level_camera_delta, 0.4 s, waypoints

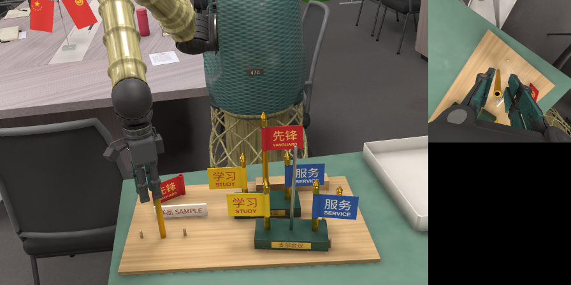R -204 602 892, 0 100 0, -35 0 94, 30. Base. Camera 765, -4 48 88, 100 8 0

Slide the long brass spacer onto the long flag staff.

R500500500500501500470 B500500500
